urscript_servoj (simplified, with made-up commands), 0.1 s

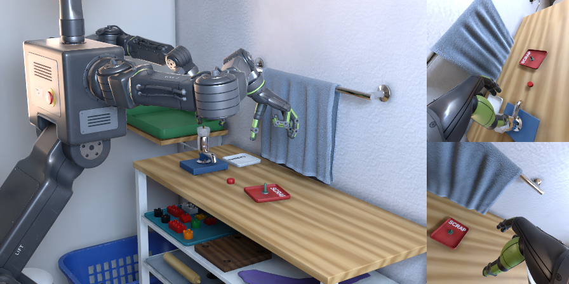R joints 106 82 -100 129 -118 79 -111, 419 -351 223, -1 1 -100, 94 -33 -1, 93, tips 15 -7 124, 24 101 125, 7 101 126, -10 40 66, -22 39 60. L joints 94 33 -98 107 68 -54 41, 483 19 176, 0 1 -100, -74 67 1, 52, tips 15 -13 124, 24 -80 125, 6 -81 125, -10 -40 66, -21 -40 59. Torso joints 377. Base. Camera -691 -1605 681, 57 78 -28, 81 -59 0
right: servoj([1.8496, 1.4351, -1.7369, 2.2504, -2.0572, 1.3731, -1.9449])
right: rq_move(9)
right: set_thumb([0.015, -0.007, 0.124])
right: set_index([0.024, 0.101, 0.125])
right: set_middle([0.007, 0.101, 0.126])
right: set_ring([-0.010, 0.040, 0.066])
right: set_little([-0.022, 0.039, 0.060])
left: servoj([1.6472, 0.5718, -1.7075, 1.8758, 1.1920, -0.9425, 0.7112])
left: rq_move(116)
left: set_thumb([0.015, -0.013, 0.124])
left: set_index([0.024, -0.080, 0.125])
left: set_middle([0.006, -0.081, 0.125])
left: set_ring([-0.010, -0.040, 0.066])
left: set_little([-0.021, -0.040, 0.059])
set_torso([0.377])
set_base([0.000, 0.000, 0.0000])

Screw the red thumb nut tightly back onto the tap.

right: rq_move(10)
right: set_ring([-0.010, 0.040, 0.065])
right: set_little([-0.021, 0.039, 0.060])
left: servoj([1.6037, 0.4066, -1.7060, 1.8435, 1.0142, -1.0561, 1.0226])
left: rq_move(115)
left: set_index([0.024, -0.081, 0.125])
set_base([0.000, 0.000, 0.0004])
